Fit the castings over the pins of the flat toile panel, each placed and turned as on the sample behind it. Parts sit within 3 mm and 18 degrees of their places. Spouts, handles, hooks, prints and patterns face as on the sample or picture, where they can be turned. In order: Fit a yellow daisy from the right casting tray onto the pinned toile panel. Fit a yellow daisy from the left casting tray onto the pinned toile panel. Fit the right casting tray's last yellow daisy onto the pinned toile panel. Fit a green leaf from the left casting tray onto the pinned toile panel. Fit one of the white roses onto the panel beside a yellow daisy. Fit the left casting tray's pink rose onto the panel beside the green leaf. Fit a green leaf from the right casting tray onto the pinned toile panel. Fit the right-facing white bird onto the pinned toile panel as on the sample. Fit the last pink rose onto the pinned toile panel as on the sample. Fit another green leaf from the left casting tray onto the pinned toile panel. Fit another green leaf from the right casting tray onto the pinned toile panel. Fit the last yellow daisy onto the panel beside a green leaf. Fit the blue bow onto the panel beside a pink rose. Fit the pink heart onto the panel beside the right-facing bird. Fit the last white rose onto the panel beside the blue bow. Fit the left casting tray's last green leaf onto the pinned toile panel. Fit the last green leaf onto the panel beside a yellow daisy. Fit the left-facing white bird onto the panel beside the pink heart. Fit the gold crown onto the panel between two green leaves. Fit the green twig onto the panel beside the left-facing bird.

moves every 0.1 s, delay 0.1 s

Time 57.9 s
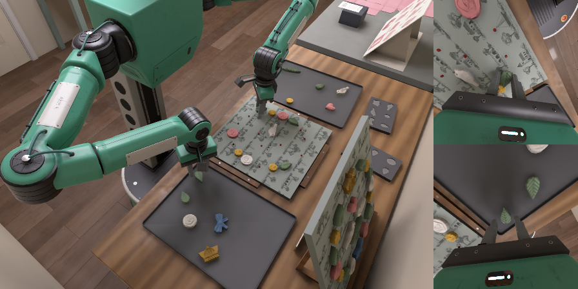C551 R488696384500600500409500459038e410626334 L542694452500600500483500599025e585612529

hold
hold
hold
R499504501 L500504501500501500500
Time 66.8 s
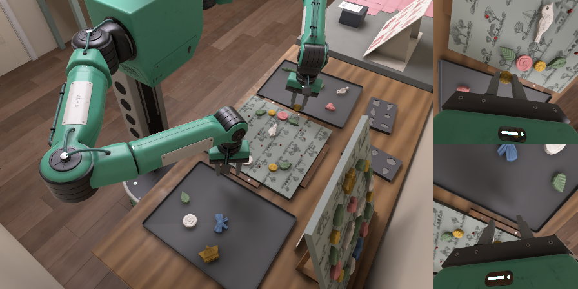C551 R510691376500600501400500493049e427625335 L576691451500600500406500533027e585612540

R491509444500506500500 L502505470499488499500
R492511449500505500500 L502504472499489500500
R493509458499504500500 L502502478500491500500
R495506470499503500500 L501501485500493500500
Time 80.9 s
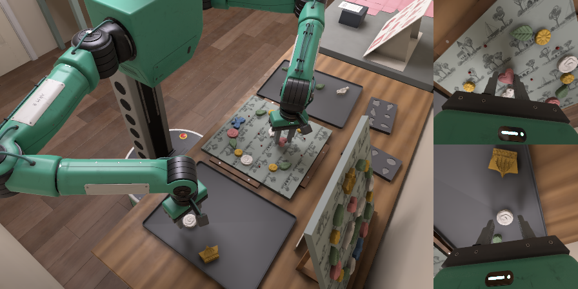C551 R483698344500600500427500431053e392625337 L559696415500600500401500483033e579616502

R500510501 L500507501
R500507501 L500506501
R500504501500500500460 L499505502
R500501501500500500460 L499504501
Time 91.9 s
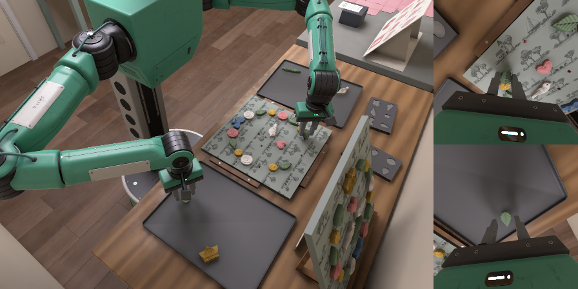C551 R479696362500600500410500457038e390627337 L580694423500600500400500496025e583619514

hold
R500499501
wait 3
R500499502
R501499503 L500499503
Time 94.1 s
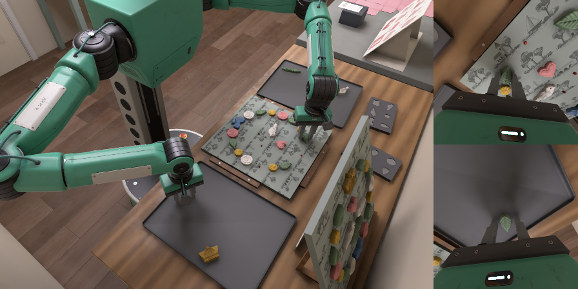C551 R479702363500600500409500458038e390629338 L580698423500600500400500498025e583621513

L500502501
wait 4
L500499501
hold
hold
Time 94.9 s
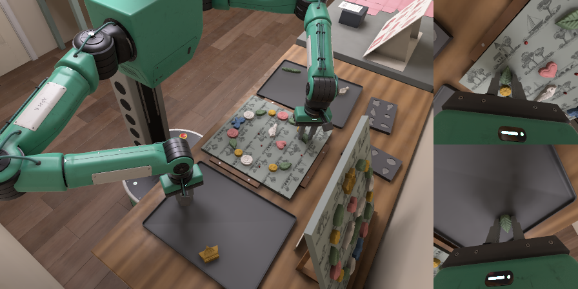C551 R479702362500600500409500458025e391629338 L580699423500600500400500498025e582622513

hold
L500499502500500500510
hold
hold
hold
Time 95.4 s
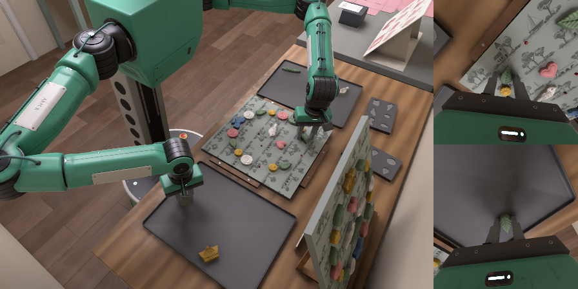C551 R479702362500600500409500458025e391629338 L580699423500600500400500498035e583622513

hold
R500494502 L499496501
R500487502 L499491501
R503482503500504500500 L502487505500497500500
R507480505500509500500 L507485510500491500503
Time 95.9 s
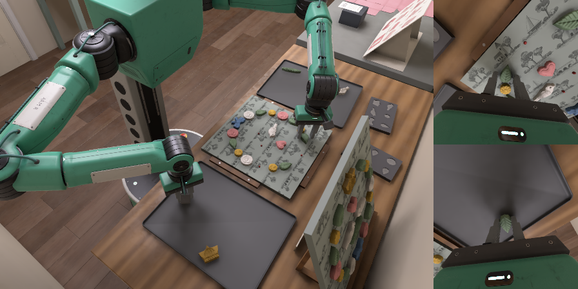C551 R479699363500600500409500459025e390629338 L580697423500600500400500497035e582621513

R516482509500518500500 L514486519499482500500
R525485513500528500500 L521488528499473500500
R531489516500535500500 L528492536500465500500e505492531
R533493518500538500500 L530495539500462500500
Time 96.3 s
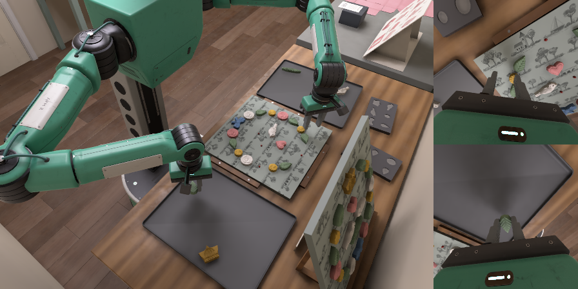C551 R487692367500600500400500490025e398628336 L587691432500600500406500466038e584618522

R534496518500539500500e544502496 L530497540500461500500
R534498518500539500500e544502498 L530498540500460500500
R534499518500540499500e542502500 L530499540500460500500
R534499518500540499500 L530499540500461500500
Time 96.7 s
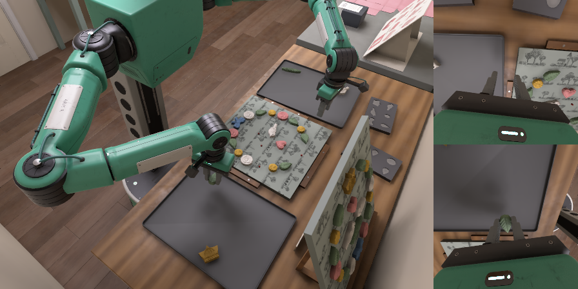C551 R502691374499600500411499547025e416629334 L600691449500600500441500419038e585616537

R533499518500540499500 L530499540500461500500
R533500518500540500500 L530499540500460500500e498499525
R533502518500540500500 L530501539501460500500
R534504517499540499500 L530502539500461500500
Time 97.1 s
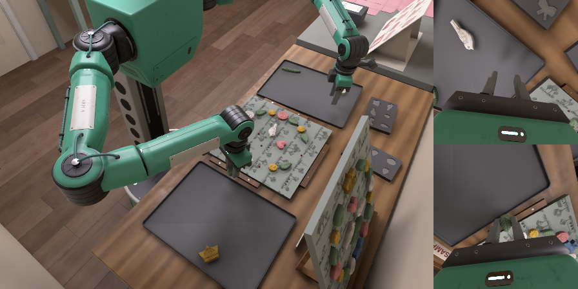C551 R516691382499600500453499588025e433631336 L613691467500600500496500400038e584616551

R533506517499540499500 L529506539500461500500
R532507517500538500500 L528508538500462500500
R527505514500533500500 L525508532500467500500e497503513
R521503511500527499500 L519505525500474500500e498501508
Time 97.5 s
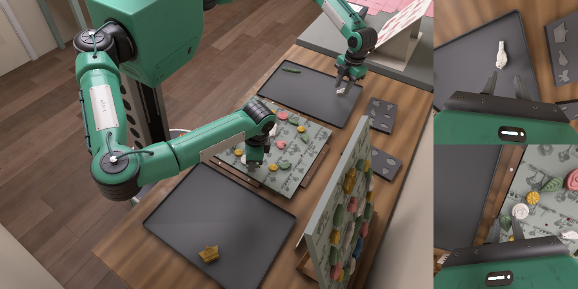C551 R531694389499600500508500600025e449634341 L626694483500600500551500414038e583618562

R513501507500518499500 L511501516500483500500e499501504
R506500504500509499500 L505499509500491500500
R502499501500504499500 L502498503
L500499501501499499500
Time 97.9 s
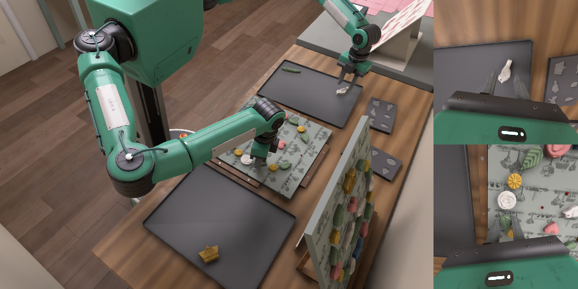C551 R536695392500600500531500595025e456636344 L631695490499600499569500428038e582618565

hold
hold
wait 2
R498499500 L498498499
R497499499 L497498498
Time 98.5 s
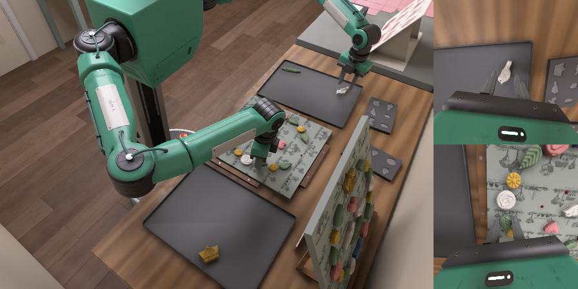C551 R536695392500600500532500595025e456636344 L631695490500600500569500428038e582618565

hold
hold
hold
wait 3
R500503501 L499504501
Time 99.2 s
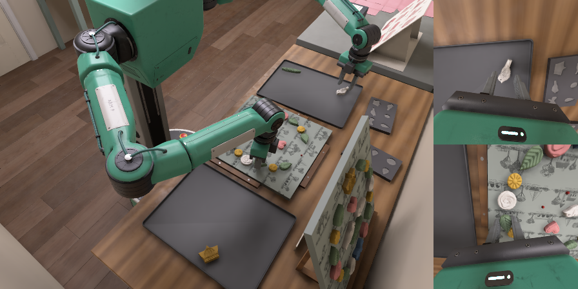C551 R536695392500600500532500595025e456636344 L631695489500600500569500428038e582618565

R501507502 L500510501
R501508502 L500513501
R500507500 L500512500
R498506500 L499508500
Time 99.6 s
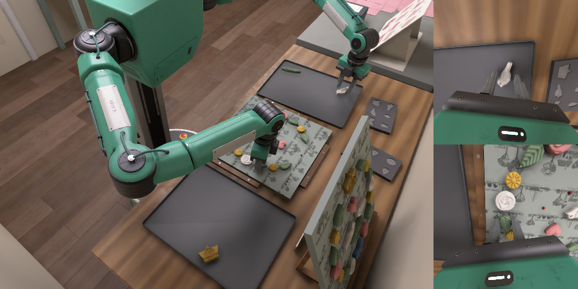C551 R537698392500600500532500595025e456637344 L631700490500600500569500428038e582620565

R498504500 L498505500500500500462
R499503500500500500500 L499502500
R499502500
hold
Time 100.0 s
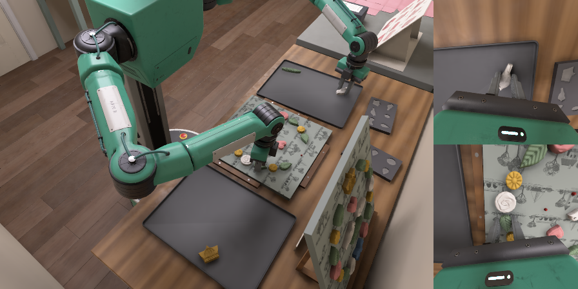C551 R536700392500600500532500595025e456638344 L631702490500600500569500428023e582621564

hold
hold
hold
R499499500
hold
hold
hold
R499499500500500500510
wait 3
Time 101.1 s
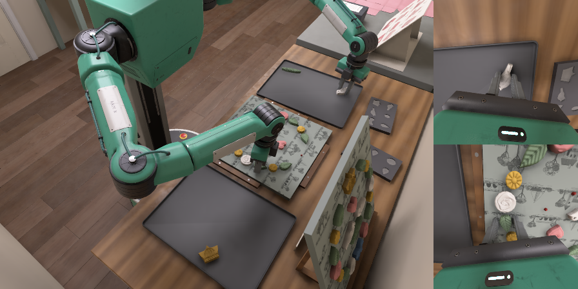C551 R537700392500600500532500595035e457638344 L631702490500600500569500428023e582621564

R498498500 L498496500
R498493500 L498489500
R498488498 L497483498500502500500
R495485494500498500500 L492480495500507500500
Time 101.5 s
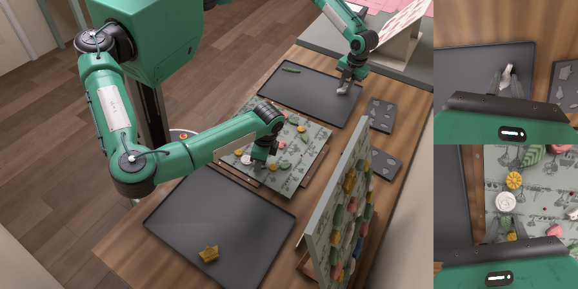C551 R536698392500600500532500595035e456638344 L631699489500600500569500428023e582621565

R491485487500496500519 L485481489500513500500
R486487477500493500500 L475483481500522500500
R482490469500491500500 L467487474500529500500e503493487
R479493465500490500500 L462491469500534500500
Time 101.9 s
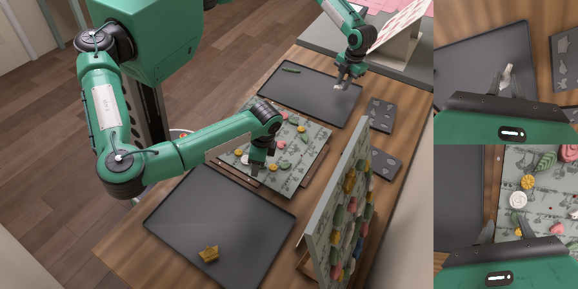C551 R533692385500600500524500597054e451635342 L624692483500600500549500413023e582618564

R478495464500489500500 L460494468500536500500
R478498463500488500500 L459498468500536500500
R478499463500489500500 L460499469500536500500e504498477
R478500464500489500500 L460499469500537500500e504499475
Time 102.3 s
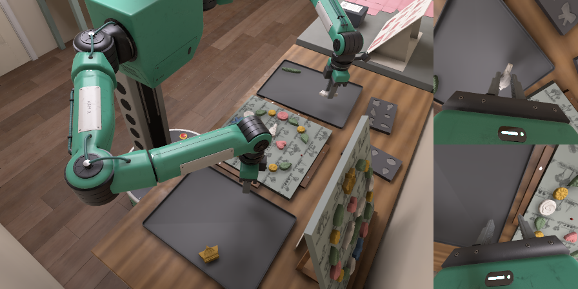C551 R524691369500600500507500600054e438633337 L607691469500600500497500400023e583617558

R479499464500489500500 L460499468500537501500e504500471
R479499464500489500500 L460500468500536501500e503499471
R478500464500489500500 L461499469500536500500
R478499464500489500500 L460499469500536500500
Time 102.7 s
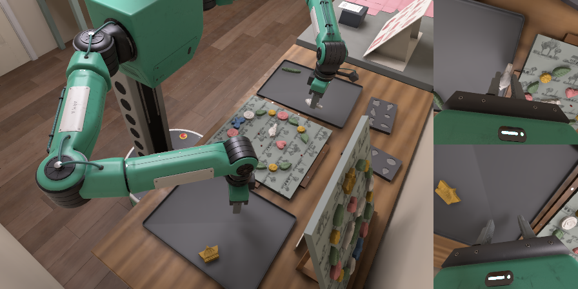C551 R515691353500600500491500600054e425632335 L590691455500600500445500416023e585615547

R478500464500489500500e478494499 L460499469499536500500
R479504465499489500500 L460499469499536500500
R479507465499489500500 L461499469500536500500e497499461
R479509465500489500500 L461500469500537500500
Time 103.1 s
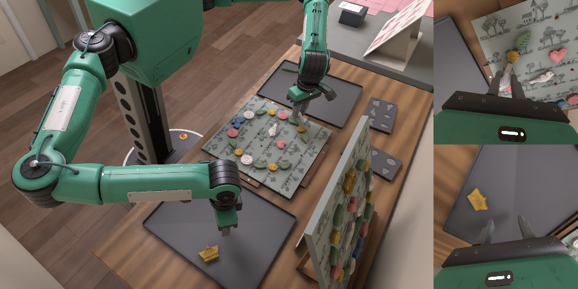C551 R506692337500600500475500597054e414630334 L574691441500600500410500457023e585616533

R481509468500490500500 L461500469500537500500
R485506475499492500500 L460501470500536501500
R489502482499494500500 L461503470499536501500e490503459
R493500490500496500500 L462506471499535500500e489505461
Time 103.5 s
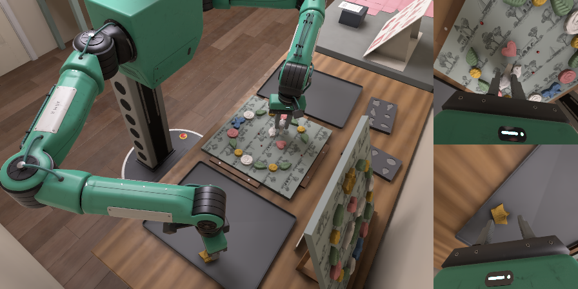C551 R499696324500600500462500592054e407631335 L557691427500600501401500511023e583617515

R497499496 L465507474499532500500e487508461
R499499500 L471506478499526500500
L479503485499519500500
L488500492500512500500
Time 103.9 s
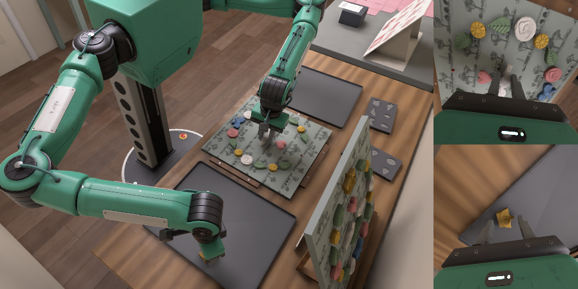C551 R498696322500600501459500591054e406631335 L543694415500600500415500552023e578619500

L495500497500505500500
hold
hold
hold
L499499501500501500500
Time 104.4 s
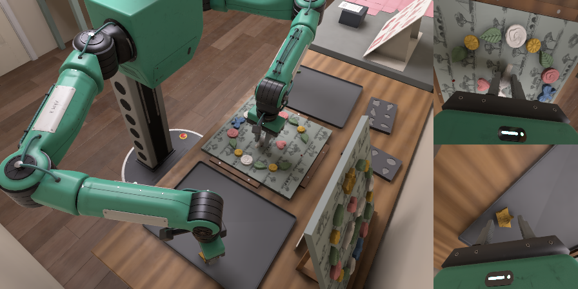C551 R498696322500600500459500591054e406631335 L541695413500600500419500558023e577620497

hold
R500498502
L500499502
hold
R500499502
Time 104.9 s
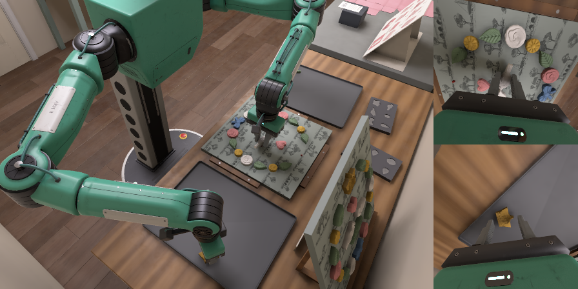C551 R498696322500600500459500591054e406631335 L541695413500600500419500559023e577620496

hold
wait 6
L501499502
L501499503
hold
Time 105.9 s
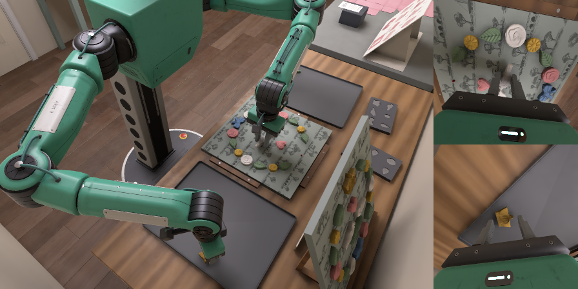C551 R498696322500600500459500591054e406631335 L542695414500600500419500559023e577620497

hold
hold
R501503501 L500503502500499500500
R502508501 L500507502
R501510502 L501508502
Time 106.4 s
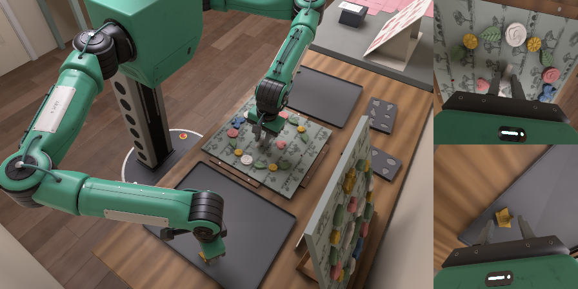C551 R499697322500600500459500591054e406631335 L542696414500600500419500558023e577620497

R501509502499499500500 L500507501
R500507502 L499506502
R500505502500500500460 L499504502
R500502501500500500460 L500503502
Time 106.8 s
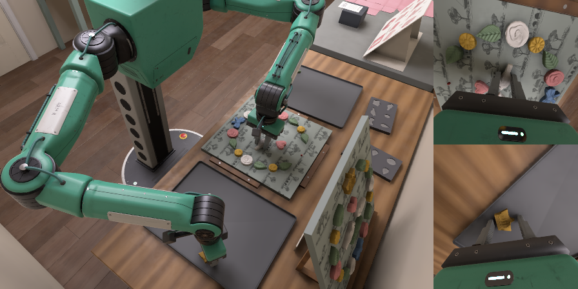C551 R499702322500600500459500591054e407632335 L542699414500600500419500558023e577622497

R500499501500500500460 L501502502
R500499501500500500490
R500499501500500500490
R500499501500500500490
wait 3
L500499501
hold
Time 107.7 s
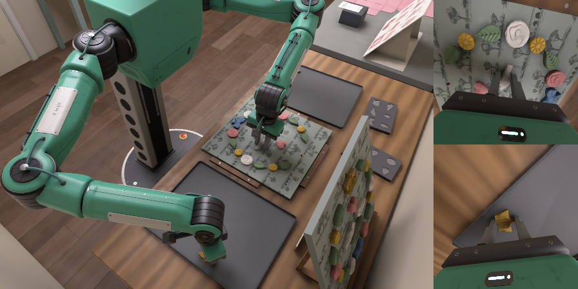C551 R499702322500600500459500591041e407633335 L542699414500600500419500558023e577623497

hold
hold
L500499502500500500510
hold
hold
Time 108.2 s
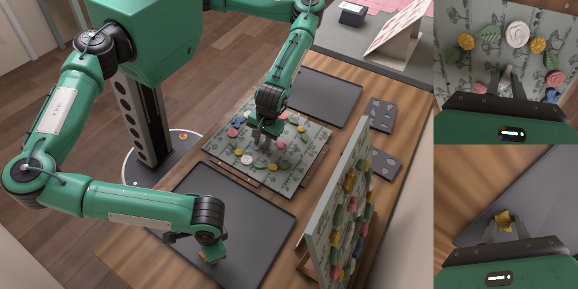C551 R499702322500600500459500591041e407633335 L542699414500600500419500558033e577623497

hold
R500496502 L500497501
R500490502 L500493501
R501483504500502500500 L501488504499498500500
R506480509500507500500 L503485512499495500500
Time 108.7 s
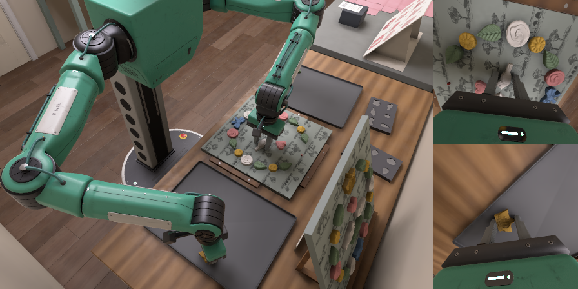C551 R499700322500600500459500591041e407632335 L542698414500600501419500558033e577622497

R515480516500514500500 L508485522500490500497
R525483527500523500500 L514488536500482500500
R533487536499532500500 L519491548500476500500e514490545
R538491542499537500500 L522493555500473500500
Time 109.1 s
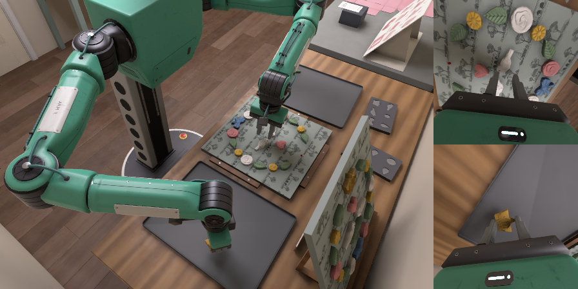C551 R505693329500600501479499598041e412631335 L545693423500600500410500545030e581619507

R540494543500539500500e543500502 L522495558501472500500
R540497543500539500500 L522498558501471500500
R540499543500539500500 L522500558500471500500
R539500544500540500500 L523500558500471500500
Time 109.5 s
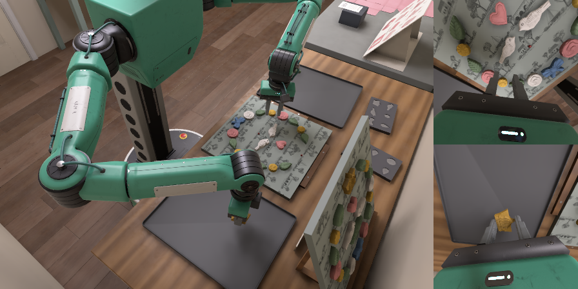C551 R522690347500600500534500594041e429631335 L554691447500600500400500504030e585616532

R540499544500540499500 L523499558501471500500e495500562
R540499544500540499500 L522500558501471500500e491500564
R539499543500540500500 L522499558500472500500e485502563
R539498543500540500500 L522499558500472500500e481502563
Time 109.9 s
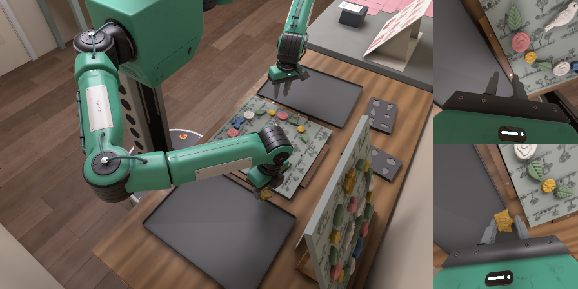C551 R539691365500600500581500559041e449633341 L563691472500600500408500461030e583616560

R539499543500540500500 L522500557501471500500e477506561
R540499543500540499500 L522500557501471500500e473507558
R538504542500539499500 L521503557501471500500e470509554
R538504541500538499500 L521505555500472500500
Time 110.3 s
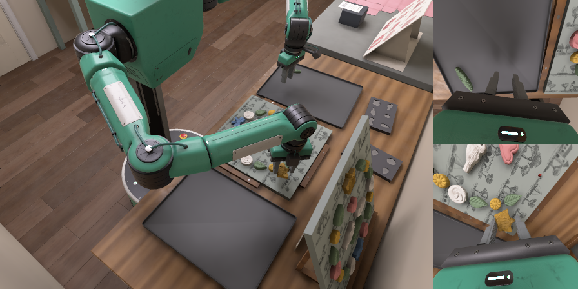C551 R556691384499600500600501503041e469636351 L573691497500600500432500426030e572619588

R534509538500536500500 L518510551500475500500
R528507530500530500500 L515509541501479500500
R520503521500521499500 L511505529501485499500
R510501512500512499500 L506501516501491499500
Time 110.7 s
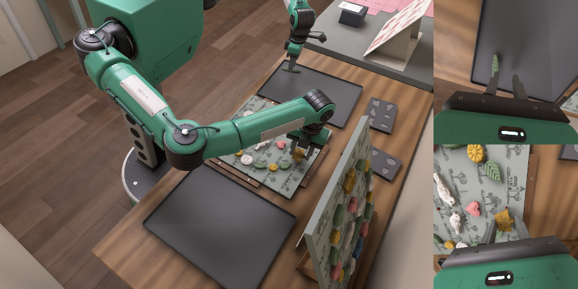C551 R571694401499600500588501453041e485638364 L581695519499600500465499406030e558622607

R504500505500506500500 L501499507500496500500
R500499501 L499498502500499500500
hold
hold
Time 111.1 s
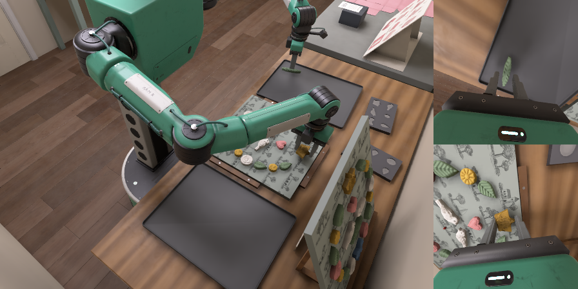C551 R574694404500600500582500443041e488638368 L583695523500600500473500404030e555623610

hold
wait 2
R498499499 L498499498
R498499498
hold
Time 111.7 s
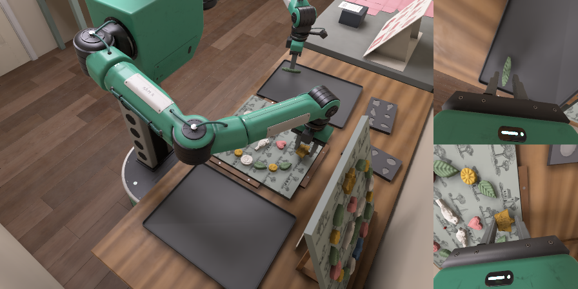C551 R574694404500600500582500443041e488638367 L582695523500600500473500404030e555622610

R498499499
hold
hold
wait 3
R499503499500501500500 L500505499
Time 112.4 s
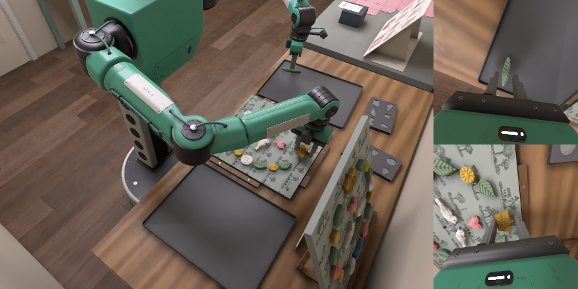C551 R574694404500600500582500443041e488638367 L582695523500600500473500404030e555622610

R499507499 L501511499500501500500
R499508499 L500513499
R499507499 L499512500
R499506500 L499510500
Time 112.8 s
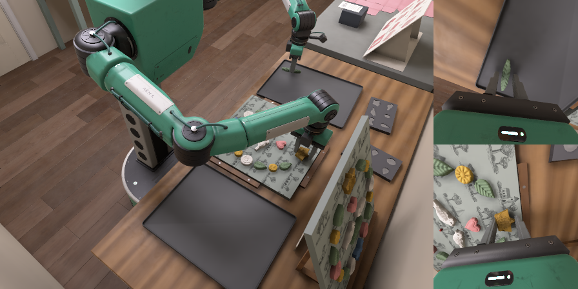C551 R574697403499600500582500443041e488639367 L583700523500600500472500404030e556623609

R499504500 L499506500500500500470
R499503500
R498502500
hold
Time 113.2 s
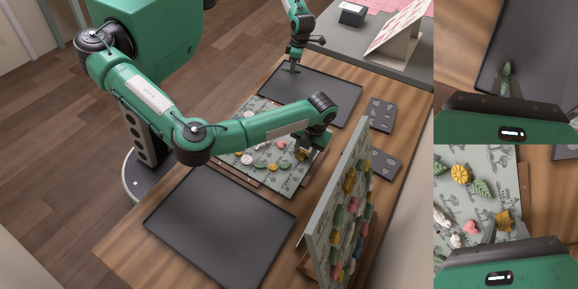C551 R574699403500600500582500443041e488640368 L583702523500600500472500404017e557623608

R498502500500500500500
hold
hold
R499499500
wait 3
R498499500500500500510
hold
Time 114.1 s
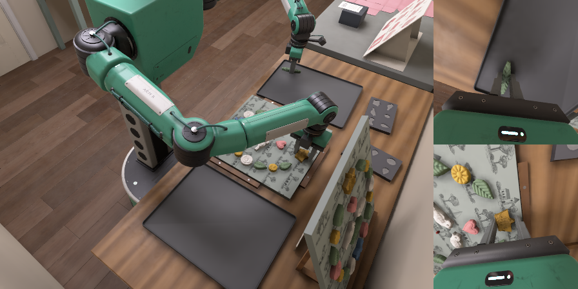C551 R574699403500600500582500443041e488640368 L583702523500600500472500404017e557624608

hold
R499488500 L499494500
R499473500 L498487499
R495462499500496500500 L497481496500502499500
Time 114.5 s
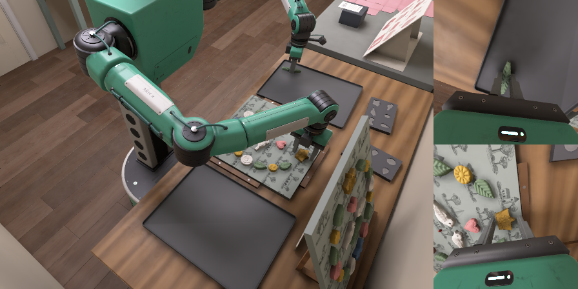C551 R574696403500600500582500443051e488640368 L583701523500600500472500404017e557623608

R490459497500491500519 L495479492500505499500
R483462493500482500500 L491480483500510500500
R476469489500472500500 L486484473500514500500
R470478486501465500500 L483489467500518500500
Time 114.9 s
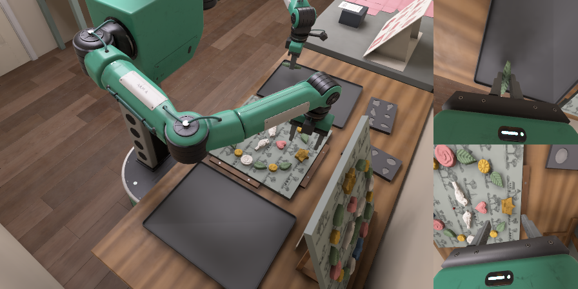C551 R569680401500600500592500460070e485632364 L581693517500600500462500408017e558622607

R467486486501462500500 L482493464500520500500
R466492486500461500500 L481496463500521500500e525493464
R466497486500460500500 L481498463500521500500
R466499486500460500500 L482498463500521500500
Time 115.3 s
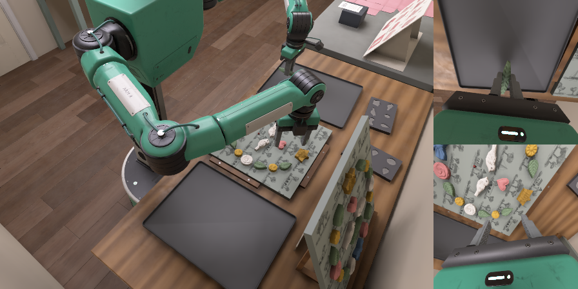C551 R556675395500600500599500516070e474628354 L574691502500600500436500423017e568620595

R466500486500460500500 L481499463500521500500
R466499486500460500500 L481499463499521500500
R466499486500460501500 L481499463499521500500
R466499486500460501500 L481499463500521500500e516496454
